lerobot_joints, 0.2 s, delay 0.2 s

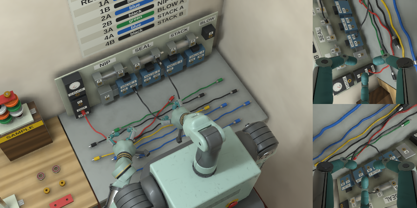R joints 4 18 -31 129 29 -106 41, 443 -141 132, 67 4 -74, 65 46 60, 42, tips 0 -29 133, 25 15 132, -25 14 133. L joints -1 25 -36 123 8 -53 62, 454 81 140, 82 -38 -43, -51 -14 -85, 41, tips 0 29 133, 24 -14 133, -25 -14 132. Torso joints 509. Base. Camera -333 335 1761, 45 -23 -86, -47 -88 -1
{"right_j1.pos": 4.4, "right_j2.pos": 17.6, "right_j3.pos": -31.3, "right_j4.pos": 129.5, "right_j5.pos": 29.0, "right_j6.pos": -106.3, "right_j7.pos": 41.1, "right_grip.pos": 30, "right_thumb_x.pos": 0.0, "right_thumb_y.pos": -29.0, "right_thumb_z.pos": 132.8, "right_index_x.pos": 25.0, "right_index_y.pos": 14.7, "right_index_z.pos": 132.3, "right_middle_x.pos": -25.4, "right_middle_y.pos": 14.4, "right_middle_z.pos": 132.9, "left_j1.pos": -1.5, "left_j2.pos": 25.2, "left_j3.pos": -36.1, "left_j4.pos": 123.3, "left_j5.pos": 7.8, "left_j6.pos": -53.0, "left_j7.pos": 61.7, "left_grip.pos": 29, "left_thumb_x.pos": 0.0, "left_thumb_y.pos": 28.9, "left_thumb_z.pos": 132.6, "left_index_x.pos": 24.4, "left_index_y.pos": -14.0, "left_index_z.pos": 132.5, "left_middle_x.pos": -25.3, "left_middle_y.pos": -14.4, "left_middle_z.pos": 132.4, "t1.pos": 509.1, "forward.pos": 0.0, "left.pos": 0.0, "turn_left.pos": 0.0}

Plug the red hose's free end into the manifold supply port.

{"right_j1.pos": 6.6, "right_j2.pos": 23.6, "right_j3.pos": -29.5, "right_j4.pos": 128.0, "right_j5.pos": 36.5, "right_j6.pos": -112.8, "right_j7.pos": 34.6, "right_grip.pos": 30, "right_thumb_x.pos": 0.0, "right_thumb_y.pos": -29.4, "right_thumb_z.pos": 132.9, "right_index_x.pos": 25.1, "right_index_y.pos": 14.9, "right_index_z.pos": 132.5, "right_middle_x.pos": -26.1, "right_middle_y.pos": 15.0, "right_middle_z.pos": 132.6, "left_j1.pos": -1.5, "left_j2.pos": 25.2, "left_j3.pos": -36.1, "left_j4.pos": 123.4, "left_j5.pos": 7.8, "left_j6.pos": -53.1, "left_j7.pos": 61.7, "left_grip.pos": 29, "left_thumb_x.pos": 0.0, "left_thumb_y.pos": 29.1, "left_thumb_z.pos": 133.2, "left_index_x.pos": 24.7, "left_index_y.pos": -14.8, "left_index_z.pos": 132.7, "left_middle_x.pos": -25.7, "left_middle_y.pos": -14.9, "left_middle_z.pos": 132.3, "t1.pos": 508.8, "forward.pos": 0.0, "left.pos": 0.1, "turn_left.pos": 0.0}
